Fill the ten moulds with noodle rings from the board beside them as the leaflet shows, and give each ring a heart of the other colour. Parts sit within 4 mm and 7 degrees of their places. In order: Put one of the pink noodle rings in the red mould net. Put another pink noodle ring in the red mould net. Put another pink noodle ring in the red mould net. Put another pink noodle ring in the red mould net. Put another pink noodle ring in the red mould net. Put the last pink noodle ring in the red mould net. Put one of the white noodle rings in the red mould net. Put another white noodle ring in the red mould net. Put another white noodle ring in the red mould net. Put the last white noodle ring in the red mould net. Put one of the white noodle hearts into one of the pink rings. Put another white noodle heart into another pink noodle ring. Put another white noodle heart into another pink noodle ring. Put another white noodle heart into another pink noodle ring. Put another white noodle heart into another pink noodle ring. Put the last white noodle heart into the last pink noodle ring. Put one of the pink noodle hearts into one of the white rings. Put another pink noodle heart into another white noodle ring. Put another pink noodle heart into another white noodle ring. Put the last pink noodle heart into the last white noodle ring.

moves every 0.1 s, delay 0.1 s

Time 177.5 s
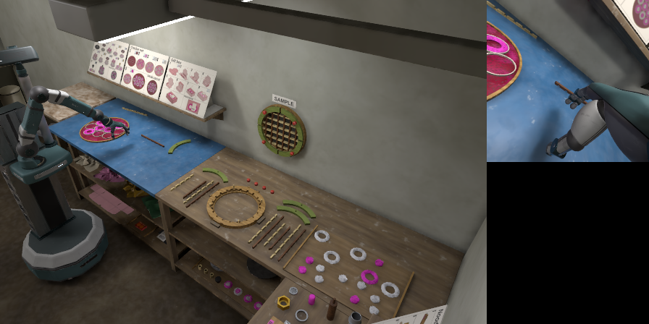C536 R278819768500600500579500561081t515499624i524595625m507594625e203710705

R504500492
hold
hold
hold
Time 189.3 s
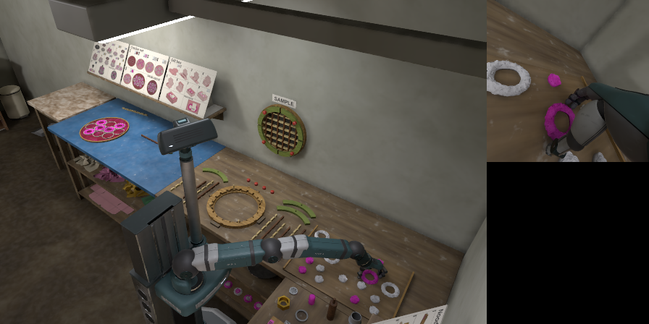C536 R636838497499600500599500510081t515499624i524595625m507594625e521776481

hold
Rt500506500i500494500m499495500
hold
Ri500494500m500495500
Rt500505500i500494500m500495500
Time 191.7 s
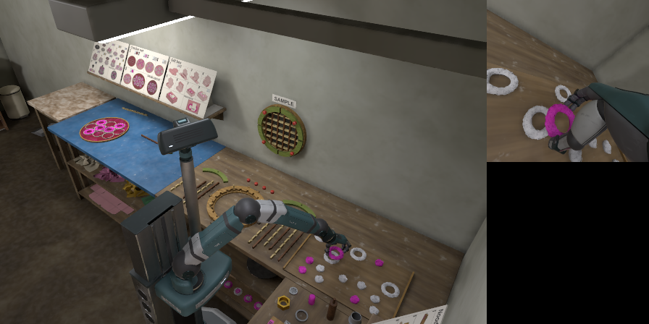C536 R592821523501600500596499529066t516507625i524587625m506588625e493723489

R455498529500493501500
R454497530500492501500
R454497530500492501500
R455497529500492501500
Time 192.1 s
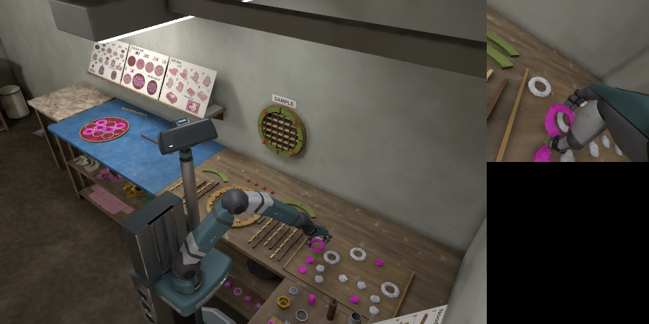C536 R575820533501600500592499539066t516507625i524587625m506588625e482715491

R457498528500492501500
R459498527500492501500
R465498523500493501500
R473498519500494501500
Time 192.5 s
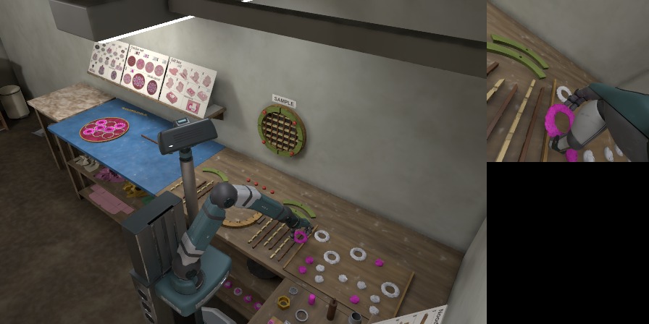C536 R557819544501600500587499549066t516507625i524587625m506588625e473711493

R481499514500496501500
R487500509500498501500
R493499505
hold
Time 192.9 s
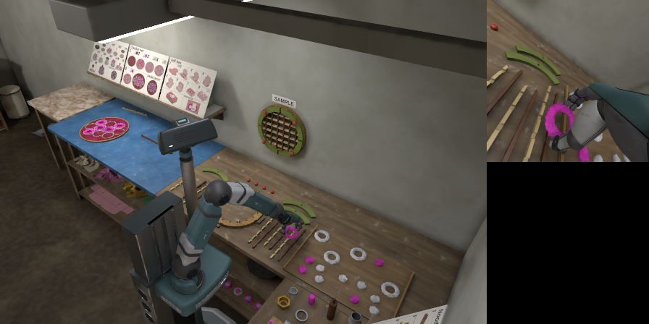C536 R549819548500600500584500554066t516507625i524587625m506588625e470709493

hold
hold
hold
R500500500
B498500500
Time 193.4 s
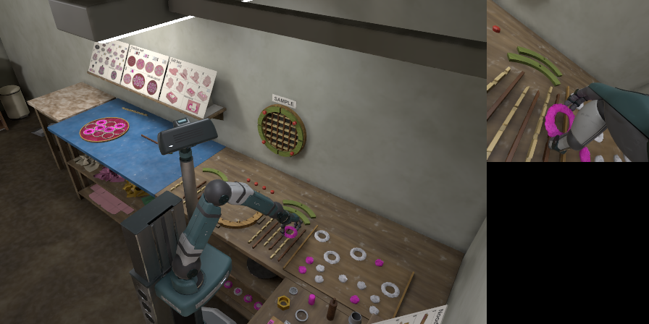C536 R549819548500600500584500554066t516507625i524587625m506588625e470709493

B495500500
B491500500
B488500500
B484500500
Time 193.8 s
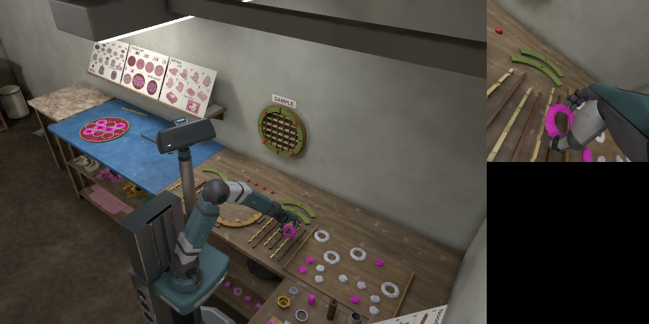C536 R546819551500600500584500554066t516507625i524587625m506588625e467709496

B481500500
B477500500
B473500500
B470500499
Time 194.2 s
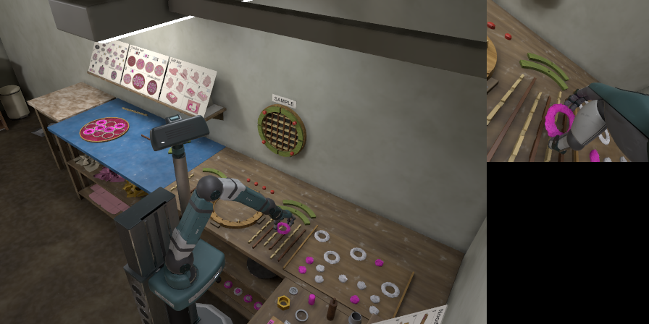C536 R538819557499600500584500554066t516507625i524587625m506588625e459709502

B467500499
B464500500
B460500500
B457500500
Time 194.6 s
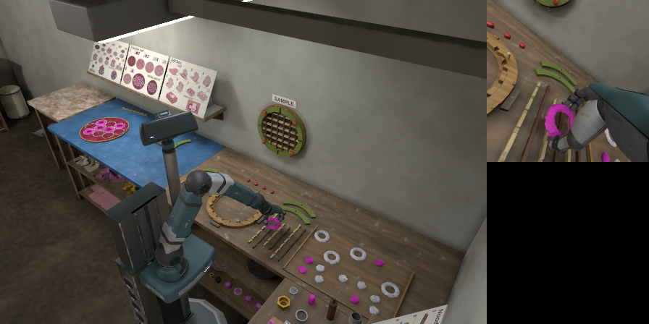C536 R524819567500600500584500554066t516507625i524587625m506588625e447709511

B454500500
B451500501
B449500501
B446500500
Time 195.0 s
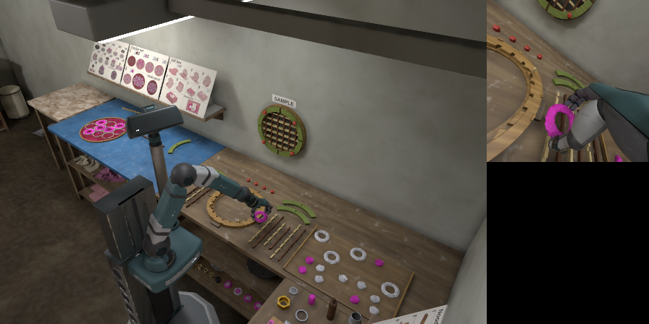C536 R507819581500600500584500554066t516507625i524587625m506588625e430709524

B443500500
B441500500
B439500500
B436500500
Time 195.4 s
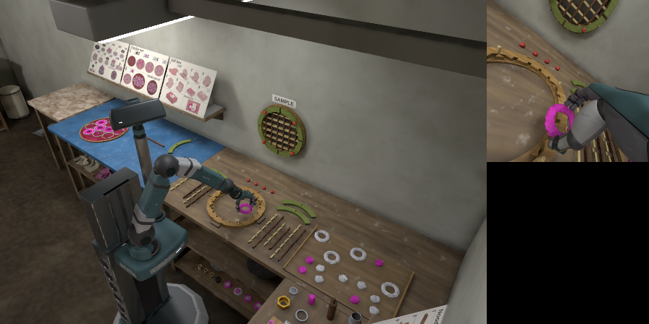C536 R489819594500600500584500554066t516507625i524587625m506588625e410709539

B434500501
B433500501
B431500500
B430500500
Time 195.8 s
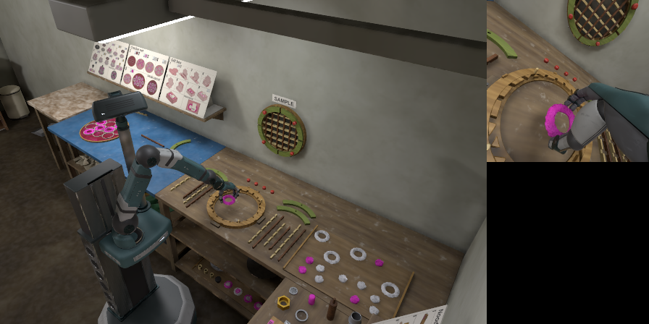C536 R465819612500600500584500554066t516507625i524587625m506588625e386709556

B429500501
B427500501
B425500500
B425500500
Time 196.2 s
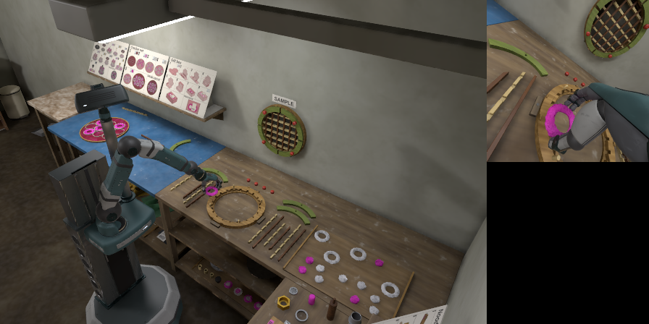C536 R436819633500600500584500554066t516507625i524587625m506588625e361709575

B425500500
B424500501
B423500501
B423500501
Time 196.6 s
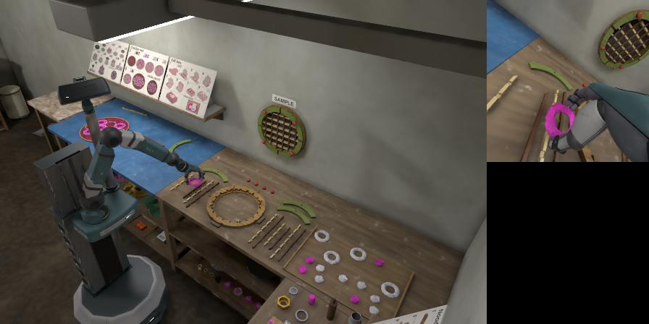C536 R413819651500600500584500554066t516507625i524587625m506588625e334709595

B424500500
B424500500
B424500500
B424500500
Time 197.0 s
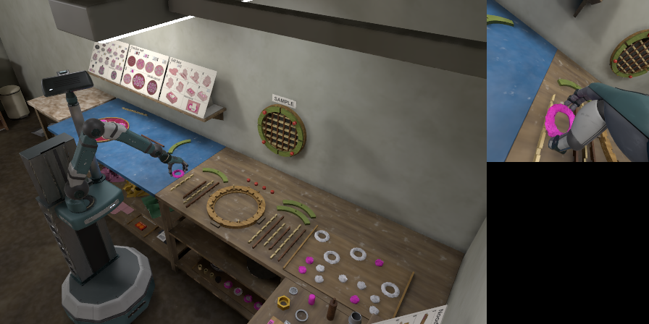C536 R383819673500600500584500554066t516507625i524587625m506588625e308709615

B425500501
B426500501
B428500500
B429500500
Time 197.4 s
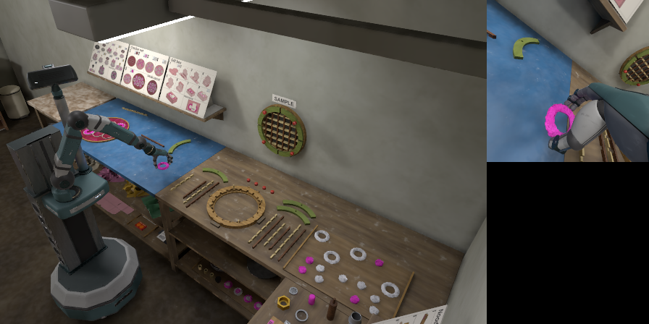C536 R357819693500600500584500554066t516507625i524587625m506588625e282709635

B430500501
B431500501
B432500500
B435500500
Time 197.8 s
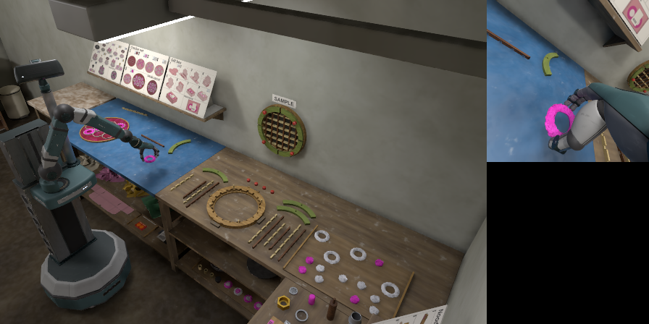C536 R336819708500600500584500554066t516507625i524587625m506588625e257709653

B437500500
B439500500
B441500500
B444500501
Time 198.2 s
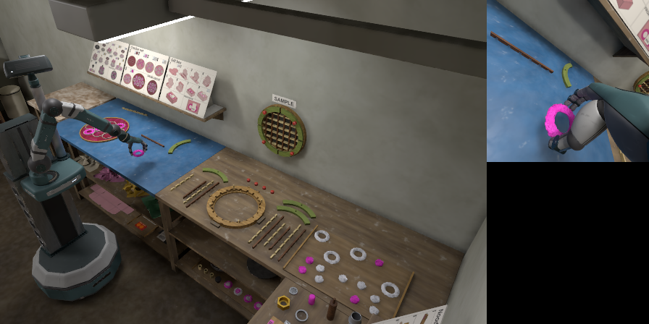C536 R312819726500600500584500554066t516507625i524587625m506588625e236709668

B446500501
B449500500
B451500500
B454500500
